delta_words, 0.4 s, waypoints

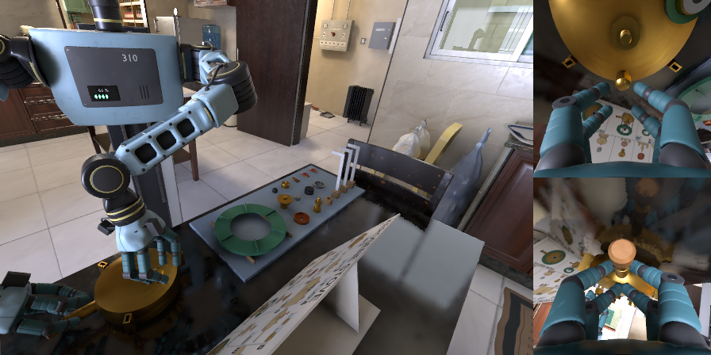R -350 484 281, 69 63 36, -66 34 67, 15, tips 19 -16 130, 19 15 130, -19 5 131, -19 -5 131. L -192 427 334, 30 95 -8, 25 0 97, 30, tips 19 23 131, 19 -24 131, -19 -21 131, -19 21 131. Base. Camera 1302, 3 51 86, 100 -5 0

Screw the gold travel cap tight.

R right 0 tipaway 0 close 15t501514494i499479490m500478488r500522488 L left 5 up 2 away 15 ccw 58 close 2t500499500i500501500m500499500r500501500 B500500500
